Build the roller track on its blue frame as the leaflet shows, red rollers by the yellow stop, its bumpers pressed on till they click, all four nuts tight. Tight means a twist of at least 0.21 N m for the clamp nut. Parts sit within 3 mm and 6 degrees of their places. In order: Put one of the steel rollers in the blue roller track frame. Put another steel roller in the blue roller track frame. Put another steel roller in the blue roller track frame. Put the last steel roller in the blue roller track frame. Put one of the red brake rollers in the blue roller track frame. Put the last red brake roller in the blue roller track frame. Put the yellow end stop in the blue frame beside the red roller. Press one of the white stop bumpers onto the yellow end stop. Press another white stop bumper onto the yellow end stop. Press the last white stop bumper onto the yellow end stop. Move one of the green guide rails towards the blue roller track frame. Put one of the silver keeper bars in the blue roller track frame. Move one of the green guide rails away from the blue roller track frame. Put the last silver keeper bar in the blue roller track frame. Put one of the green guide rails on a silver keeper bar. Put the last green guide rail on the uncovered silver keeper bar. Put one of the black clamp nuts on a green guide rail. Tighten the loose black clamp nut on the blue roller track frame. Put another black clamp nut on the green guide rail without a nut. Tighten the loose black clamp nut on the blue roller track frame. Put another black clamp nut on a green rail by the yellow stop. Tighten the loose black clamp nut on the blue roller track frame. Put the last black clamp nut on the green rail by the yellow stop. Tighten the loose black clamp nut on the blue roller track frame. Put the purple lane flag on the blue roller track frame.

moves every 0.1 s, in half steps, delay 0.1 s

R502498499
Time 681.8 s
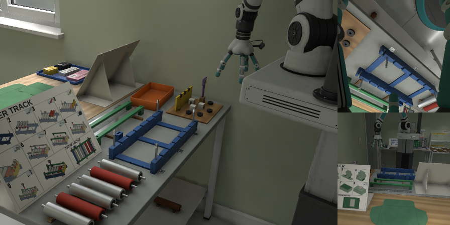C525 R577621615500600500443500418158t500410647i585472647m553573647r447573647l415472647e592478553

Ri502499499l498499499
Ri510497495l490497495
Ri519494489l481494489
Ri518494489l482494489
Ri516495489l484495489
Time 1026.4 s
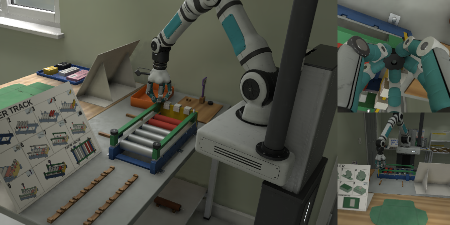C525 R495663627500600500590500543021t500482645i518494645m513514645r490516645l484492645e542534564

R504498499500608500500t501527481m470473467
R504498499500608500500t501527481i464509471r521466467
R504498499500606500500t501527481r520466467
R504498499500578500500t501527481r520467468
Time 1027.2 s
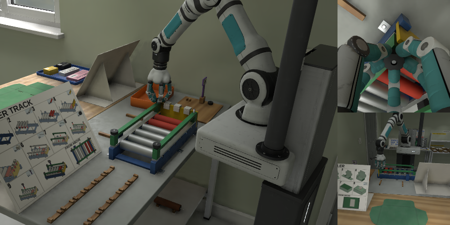C525 R495663627500600500576500435021t500482645i518494645m512515645r490516645l483492645e542534564

R503496498t501513493i481504489m485485488r511482488l517510489
R503494498t500500499i499500500m499500500r500499500l501500500
R504492499500496500500t500499500i500499500m500501500r500501500l500501500
R503490500500490500500i500500499l499501500
R502490499500480500500t500500499i500500499m500500499r500500499
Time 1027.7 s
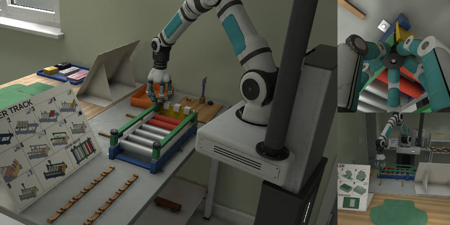C525 R495662627500600500577500437026t500479646i520493646m513516646r488517646l481490646e542534564

R502492499500470500500t500500499i501500499m501501499r500500499l500502498
R502496499500446500500t500498499i502499499m502502499r499502499l498501498
R502498499500416500500i502499499m502502500
R502498499500400500500t500498500l498501499
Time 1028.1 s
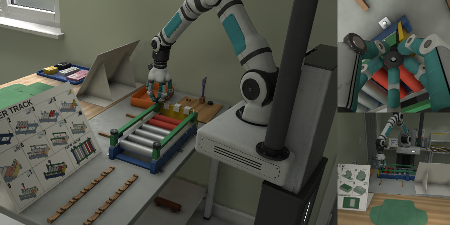C525 R495661627500600500593499464029t500478645i521493645m514517645r487518645l480491645e542534564

R502498499501396502500t500499500i500499500l499500500
R503498500501394502500i500500501
R503498500500394500500t500499501i501500501m500502501r499501501l498500501
R502498499500394500500t500498501i502500501m500503501r498501501l497500502
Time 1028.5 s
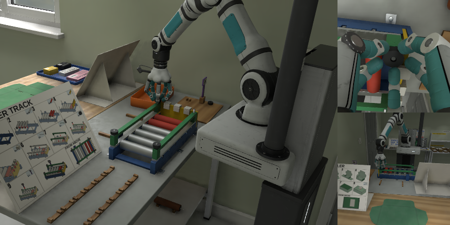C525 R495661627500600500592500540031t500476645i522492645m515518645r487520645l478491645e542533564

R502498499500394500500t500498501i502500501r498502501
R502498499500394500500t500498501r498501501
R502498499500394500500r499501501
R502500499500394500500
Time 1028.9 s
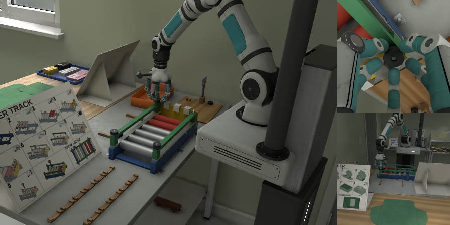C525 R495661627500600500545500589035t500474646i524492646m515521646r485521646l476491646e542533564

R502498499500394500500i501500500l499501500
R502498499500394500500
R502498499500396500500
R503498500500396500500
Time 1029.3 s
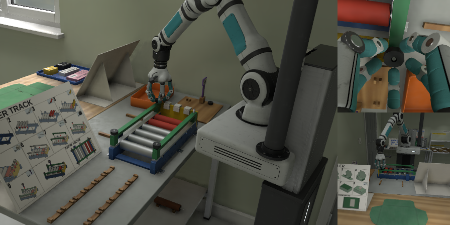C525 R495661627500600500460500592036t500474647i525492646m515521646r484521647l475492646e542533564

R503498500500394500500
R502498499500394500500
R502500499502394499500
R502498499502394499500
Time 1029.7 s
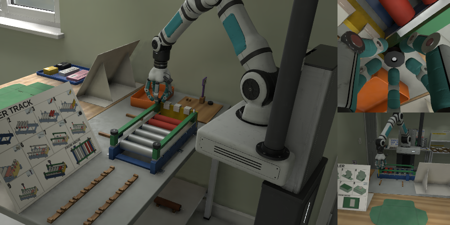C525 R495661627500600500407500537036t500474647i525492646m515521646r484521647l475492646e542533564

R502498499500394500500
R500498500500394500500
R502498499500394500500
R502498499500394500500
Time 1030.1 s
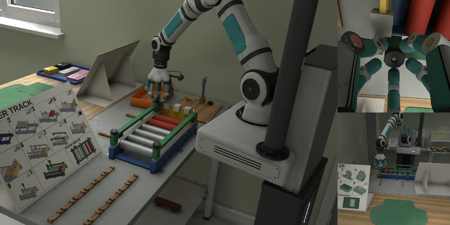C525 R495661627500600500408500460036t500474647i525492646m515521646r484521647l475492646e542534564

R502498499500394500500
R502498499500394500500
R502498499500396500500
R503498500500396500500
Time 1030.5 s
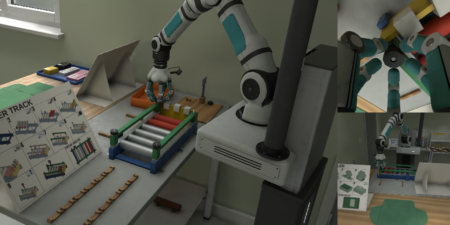C525 R495661627500600500464500407036t500474647i525492646m515521646r484521647l475492646e542534564

R503498500500394500500
R502500499500412500500
R502502499501440502500
R500502500501466502500
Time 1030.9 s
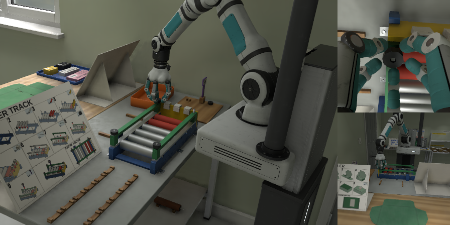C525 R495661627500600500531500405036t500474647i525492646m515521646r484521647l475492646e542534564

R502500499500486500500
hold
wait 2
R502498499500502500500t500504500i497501500m498498500r502497500l503501500
R502498499500504500500t500505500i494502500m498497500r503496500l504501500
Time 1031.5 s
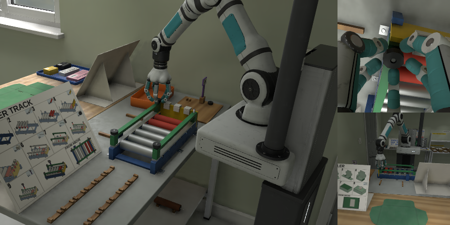C525 R495662627500600500541500409036t500474647i525492646m515521646r484521647l475492646e542534564

R502498499500508500500t500505500i496501500m497497500r503496500l504501500
R503498500500518500500t500505500i496501500m497496500r503496500l505501500
R503498500500550500500t500505500i496501500r503496500l504501500
R502498499500584500500t500500499i496501500m498496500r500499499l505501500
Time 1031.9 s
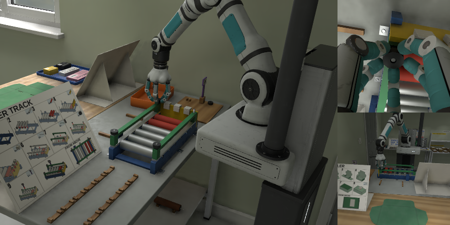C525 R495662627500600500534500406027t500479647i521493646m513518646r487518647l479493647e542534564

R502498499501602502500t500505497i494502497m496495497r505493496l507502496
R502500499501606502500t500517490i479507486m487482486r514480485l522506486
R502500499500606500500t500525484i468511475m480474475r520471475l533509475
R502498499500606500500t500529480i463513468m476469469r524467468l538510468
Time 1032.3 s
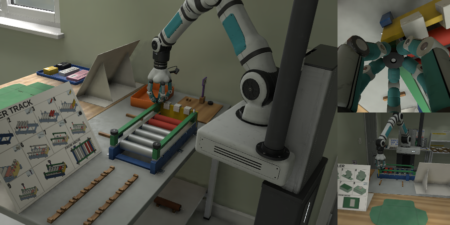C525 R495662627500600500466500406023t500481646i519493646m512515646r488516646l480495646e542534564

R503496500500606500500t500529480i463513468m476470469r524467468l539509468
R503496500500606500500t500529480m476470469r524468468l539508468
R503496500500606500500i463511468
R503496500500606500500l539507468
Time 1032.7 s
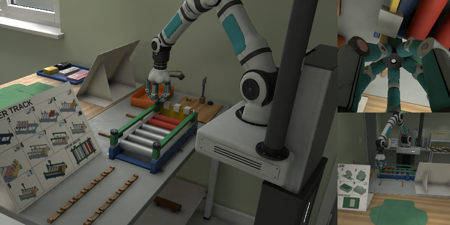C525 R495662627500600500414500449021t500482646i518495645m512514645r489515646l481496645e542534564

R503496500500606500500
R503496500500606500500m475471468
R503496500501606502500
R503496500501606502500
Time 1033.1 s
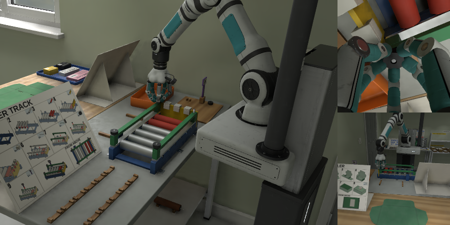C525 R495662627500600500406500534021t500482646i518495645m512514645r489515646l482496645e542534564

R503496500500606500500m474471468l539506468
R503494500500608500500
R503494500500606500500
R503496500501606502500
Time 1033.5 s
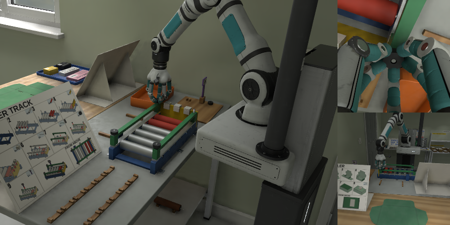C525 R495662627501600500458500591021t500482646i518495645m512514645r489515646l482496645e542534564

R503494500501606502500
R503494500501606502500
R503494500500606500500t500529479i462510468m474472468l539505468
R503494500500606500500
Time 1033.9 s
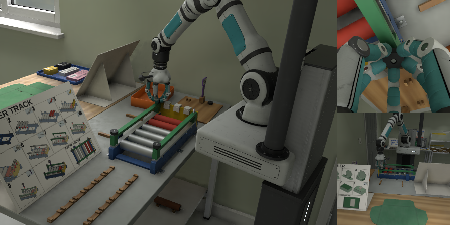C525 R495662627500600500534500594021t500482646i518495645m512514645r489515646l482495645e542534564

R502494499500606500500
R502494499501606502500
R502494499501606502500
R502494499500606500500
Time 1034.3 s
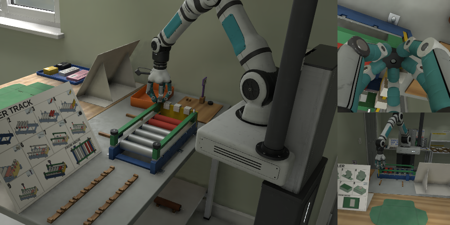C525 R495662627500600500591500542021t500481646i518495645m511514645r489515646l482495645e542534564

R502494499500606500500i462509468m474472469r525470469
R502494499502606499500
R502494499502606499500
R502494499500580500500
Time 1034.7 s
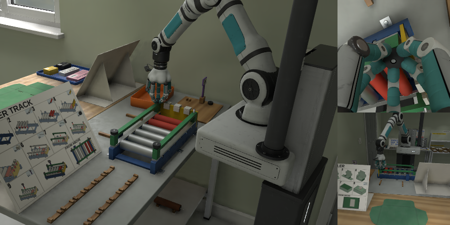C525 R495662627500600500594500466021t500481646i518495645m511514645r489515646l482495645e542534564

R502494499500538500500l540504468
Rt500527482i464508472m475475473r523472473l537503472
Rt500521487i470505480m478481481r519478481l531501480
Ri471505480
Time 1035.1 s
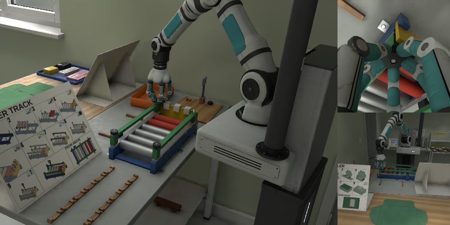C525 R495662627500600500575500434021t500481646i518495645m511514645r489515646l482495645e542534564

hold
Rr520478481l531501479
R502492499
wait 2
R502490499500498500500t500517490i477505485m485483486r516483486l524504485
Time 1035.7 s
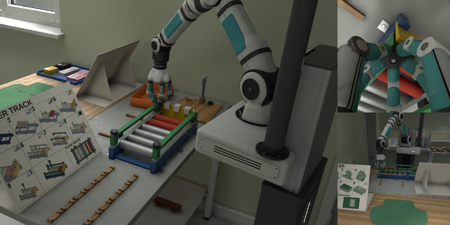C525 R495662627500600500576500435022t500481646i518494646m511515645r488515646l481494646e542534564

Rt500505498i493501497m495495497r505495497l508501497
R502488499500494500500t500499500i501500500m500501500r500501500l500499500
R502488499501488502500l500499500
R502490499501478502500t500500499i500500499m500501499r500500499l500500499
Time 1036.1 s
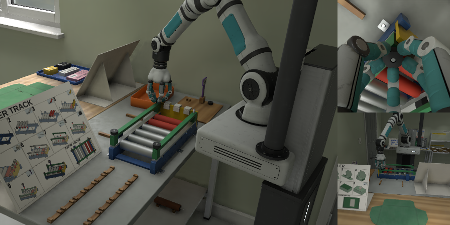C525 R495661627500600500578500437025t500479647i520494646m512516646r487517647l480494647e542534564

R502496499500464500500t500500499i500500499m500500499r500500499l500500499
R502500499499434498500t500497499i503499499m502502499r499502499l497499499
R502500499499408498500t500496500i504498500m503503500r498504500l496499500
R502500499500396500500t500496500i503499500
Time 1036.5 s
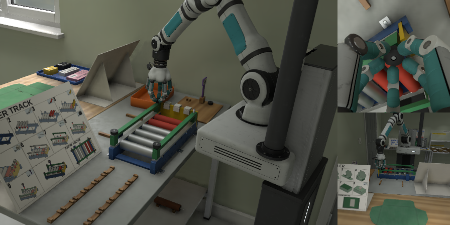C525 R495661627500600500596500471028t500478645i521494645m512517645r486518646l479493646e542533564

R502500499500394500500i502499501m502502501
R502498499500394500500t500498501m501502501l498499500
R502498499500394500500i501499501m501502501
R502498499500394500500
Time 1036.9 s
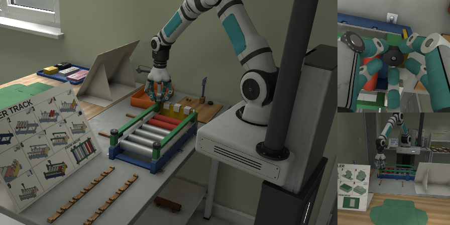C525 R495661627501600500588499547035t500474646i524492646m515520646r485521646l476492646e542534564

R502498499500394500500i501500500r500501500
R502498499500394500500i501500500
R503498500500394500500
R503498500500394500500
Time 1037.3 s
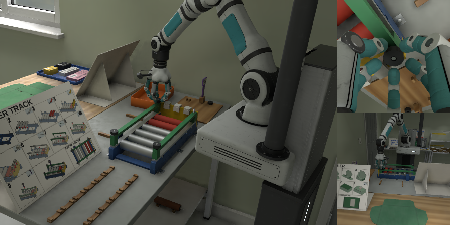C525 R495661627500600501529499596036t500474647i525492646m515521646r485521646l475492646e542533563

R502498499500394500500
R502498499499394498500
R502498499499394498500
R502498499500394500500
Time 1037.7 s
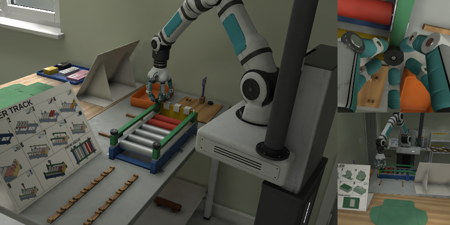C525 R495661627501600500453500588036t500474647i525492646m515521646r485522646l475492646e542533563

R502498499500394500500
R502498499500394500500
R502500499500394500500
R502498499500394500500
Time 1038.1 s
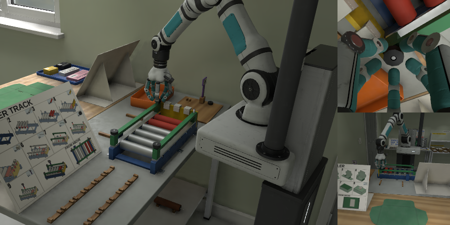C525 R495661627500600501404500529036t500474647i525492646m515521646r485522646l475492646e542533563

R502498499500394500500
R503498500500394500500
R503498500500394500500
R502498499500394500500
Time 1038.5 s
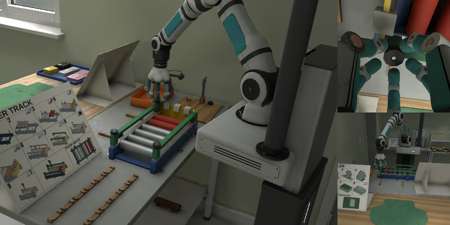C525 R495661627500600500412500452036t500474647i525492646m515521646r485522646l475492646e542533563

R502498499500394500500
R502498499500394500500
R502498499500394500500
R502498499500394500500
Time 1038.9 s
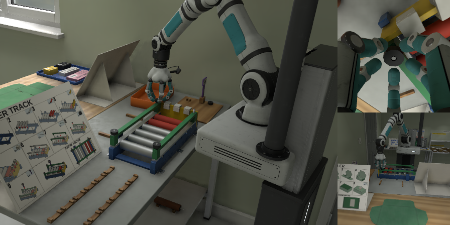C525 R495661627500600500463500407036t500474647i525492646m515521646r485522646l475492646e542533564

R502498499500400500500
R502502499500424500500
R502504499501450502500
R502504499501474502500
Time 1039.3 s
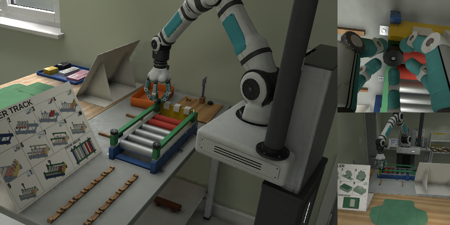C525 R495661627500600500535500406036t500474647i525492646m515521646r485522646l475492646e542534564

R503500500
hold
hold
hold
hold
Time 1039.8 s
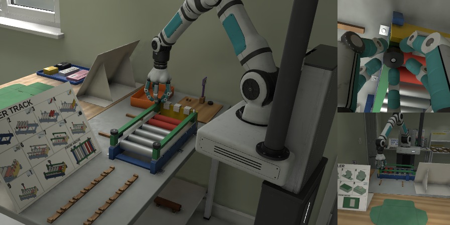C525 R495662627500600500542500409036t500474647i525492646m515521646r485522646l475492646e542534564

R502500499
hold
R502500499
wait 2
R502498499500502500500t500504500i497501500m499498500r502497500l502501500
R502498499500504500500t500505500i496501500m498496500r502496500l505502500
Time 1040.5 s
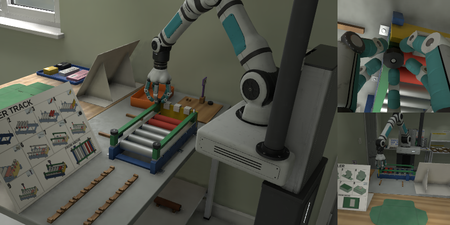C525 R495662627500600500542500409036t500474647i525492646m515521646r485522646l475492646e542534564

R502498499500506500500t500505500i496501500r503496500l509503501
R502498499500516500500t500505500i496501500m497496500r503496500l504501500
R502498499500552500500t500501500i496501500m497496500r503496500l504501500
R502500499500586500500t500500499i496502500m497496500r500499500l500500499
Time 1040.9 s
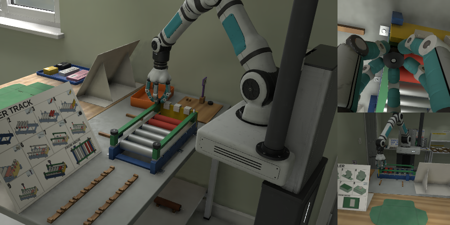C525 R495662627500600500538500407028t500478647i522493646m513518646r487518647l480494647e542534564

R503500500500602500500t500506497i494502497m496495497r503493497l507502497
R503500500500606500500t500518491i479508487m487483487r513480486l523507486
R502498499500606500500t500528483i468512474m479473474r521470473l536511473
R502498499500606500500t500530480i464513469m477469468r523466466l540511467
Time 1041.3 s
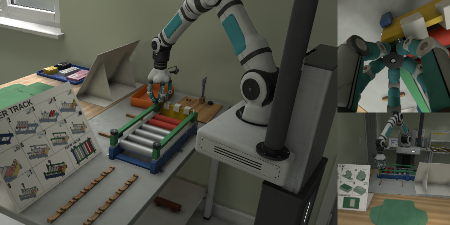C525 R495662627500600500467500406024t500480646i518493646m511515646r489517647l481495646e542534564

R502498499500606500500t500528480i465513470m478470469r522466467
R502496499500606500500t500527481i467513472m478470470r520466469l538509469
R502496499500606500500m478471471r519466470
R502496499500608500500
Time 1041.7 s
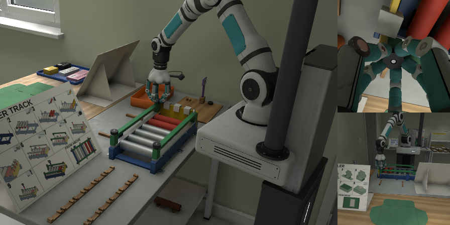C525 R495662627500600500415500448022t500482646i517493645m511515645r491517646l482496646e542534564

R503496500500608500500
R503496500500606500500i467514472r518465469l539508468
R503496500500606500500
R503496500501606502500
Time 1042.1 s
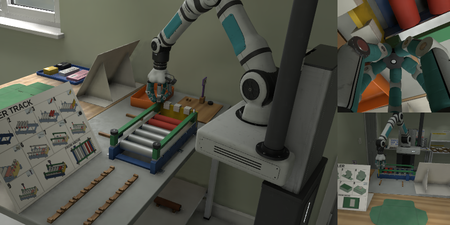C525 R495662627500600500403500524022t500482646i517493645m511515645r491517646l482496646e542534564

R503496500501606502500
R503496500500606500500i467515472m478470470r518465469
R503496500498606501500
R503496500501606502500
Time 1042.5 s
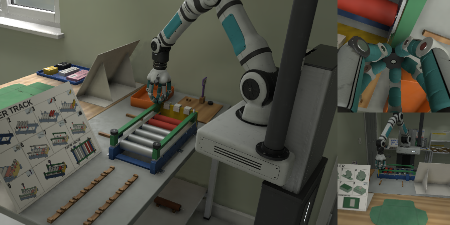C525 R495662627500600501449500586022t500482646i517493645m511515645r491517646l482495646e542534564

R503496500501606502500
R503496500500606500500
R504494499500606500500i468515472r517464468
R504494499501606502500
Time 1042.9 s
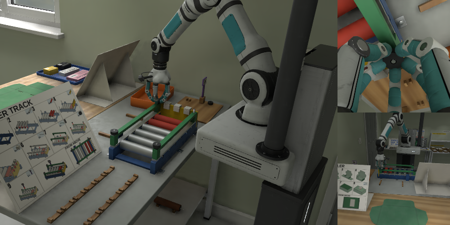C525 R495662627501600500534500594022t500482646i517494645m510515645r490517646l482495646e542534564

R504496499501606502500
R504494499500608500500
R503494498500608500500
R503494498500606500500
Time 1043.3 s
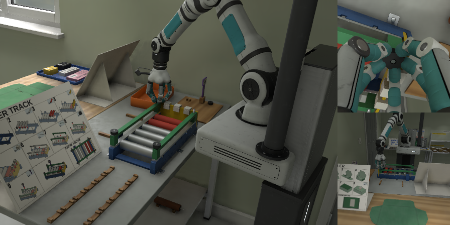C525 R495662627500600500591500542022t500481646i517494645m510515645r490516646l482494646e542534564

R503494498500606500500
R503494498500606500500
R503494498502606499500
R502494499502578499500
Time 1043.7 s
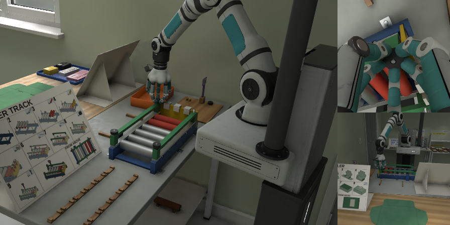C525 R495662627500600499594500465022t500481646i517494645m510515645r489516646l482494646e542534564

R502494499500536500500i468515472m480469470r518464468l539511467
hold
hold
R502494499502500499500
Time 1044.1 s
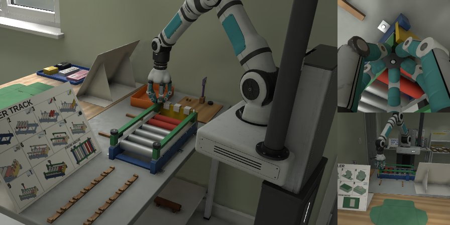C525 R495663627500600499576500435022t500481646i517494645m510515645r489516646l482494646e542534564

Rt499527482i468513474m481470472r518465468l537511469
Rt500514493i484508490m490484489r510481488l520506488
R502492499500498500500t500499500i499500500m499500500r500499500l501500500
R502490499500494500500i501500500m500501500r499500500l500499500
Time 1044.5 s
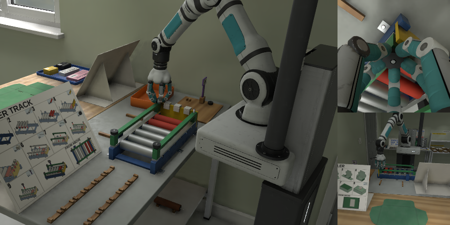C525 R495662627500600500576500435022t500481646i517494645m510515645r489516646l482494646e542534564

R500490497500492500500r500500499
R500492497500484500500t500500499i500500499m500500499r500500499l500500499
R502494499500470500500t500499499i501500499m501500499r500500499
R502496499500446500500t500496499i504499499m503503499r497503499l495499499
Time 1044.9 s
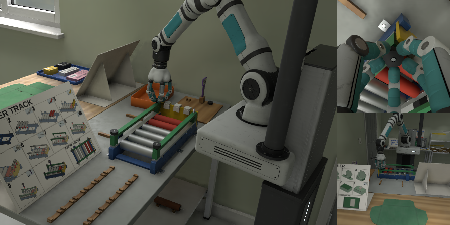C525 R495661627500600500580500440027t500478647i520493646m511518646r488518646l480493647e542534564

R502498499500418500500t500495500i505498500m505504500r497503500l494499499
R502500499500400500500i504499501l496499500
R502500499500394500500t500498501i503499502
R502498499500394500500
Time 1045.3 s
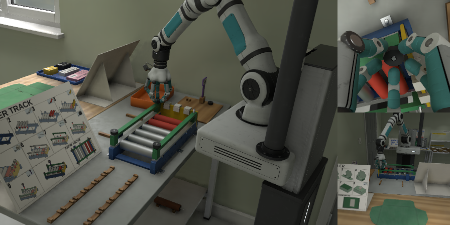C525 R495661627500600500600500491035t500474646i523492645m515521646r485521646l475492646e542534564

R502498499500394500500m500500501
R502498499500394500500
R503498500500394500500
R503498500500394500500
